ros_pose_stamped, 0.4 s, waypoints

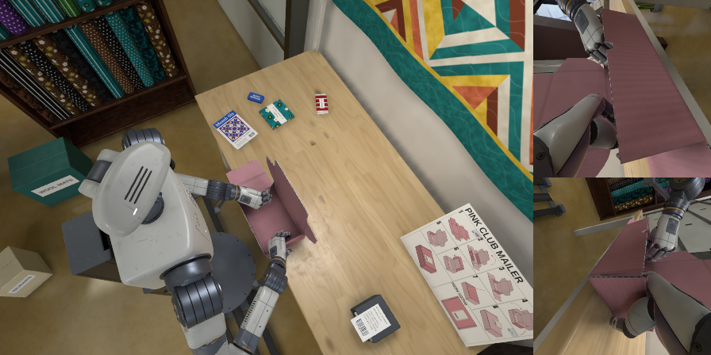R 362 -127 823, 63 5 -78, -2 100 5, 34, tips 16 20 125, 22 68 125, 6 71 126, -12 69 122, -29 71 110. L 374 86 855, 75 22 -63, -35 93 -10, 0, tips 14 -44 122, 19 -55 126, 4 -55 126, -11 -41 118, -28 -49 110. Base. Camera 216 -315 2021, 15 37 -92, 90 -43 -2
right_pose: {position: {x: 0.3624, y: -0.1270, z: 0.8227}, orientation: {x: 0.001, y: 0.942, z: 0.026, w: 0.334}}
right_gripper: {position: 0.0341}
right_thumb: {thumb_x: 0.0159, thumb_y: 0.0202, thumb_z: 0.1245}
right_index: {index_x: 0.0221, index_y: 0.0679, index_z: 0.1252}
right_middle: {middle_x: 0.0057, middle_y: 0.0705, middle_z: 0.1257}
right_ring: {ring_x: -0.0124, ring_y: 0.0695, ring_z: 0.1218}
right_little: {little_x: -0.0285, little_y: 0.0708, little_z: 0.1103}
left_pose: {position: {x: 0.3743, y: 0.0864, z: 0.8548}, orientation: {x: -0.184, y: 0.883, z: 0.033, w: 0.431}}
left_gripper: {position: 0.0000}
left_thumb: {thumb_x: 0.0137, thumb_y: -0.0440, thumb_z: 0.1225}
left_index: {index_x: 0.0190, index_y: -0.0554, index_z: 0.1260}
left_middle: {middle_x: 0.0041, middle_y: -0.0547, middle_z: 0.1264}
left_ring: {ring_x: -0.0111, ring_y: -0.0406, ring_z: 0.1182}
left_little: {little_x: -0.0276, little_y: -0.0494, little_z: 0.1096}
base: {forward: 0.0000, left: 0.0000, turn_left: 0.000}

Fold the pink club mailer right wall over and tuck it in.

right_pose: {position: {x: 0.3645, y: -0.1298, z: 0.8052}, orientation: {x: -0.008, y: 0.933, z: 0.030, w: 0.358}}
right_gripper: {position: 0.0495}
right_thumb: {thumb_x: 0.0150, thumb_y: 0.0147, thumb_z: 0.1250}
right_index: {index_x: 0.0214, index_y: 0.0780, index_z: 0.1256}
right_middle: {middle_x: 0.0047, middle_y: 0.0782, middle_z: 0.1256}
right_ring: {ring_x: -0.0124, ring_y: 0.0786, ring_z: 0.1219}
right_little: {little_x: -0.0276, little_y: 0.0806, little_z: 0.1093}
left_pose: {position: {x: 0.3745, y: 0.0860, z: 0.8439}, orientation: {x: -0.181, y: 0.888, z: 0.040, w: 0.421}}
left_gripper: {position: 0.0003}
left_thumb: {thumb_x: 0.0197, thumb_y: -0.0745, thumb_z: 0.1048}
left_index: {index_x: 0.0196, index_y: -0.0322, index_z: 0.1150}
left_middle: {middle_x: 0.0049, middle_y: -0.0413, middle_z: 0.1196}
left_ring: {ring_x: -0.0127, ring_y: -0.0465, ring_z: 0.1214}
left_little: {little_x: -0.0275, little_y: -0.0502, little_z: 0.1096}
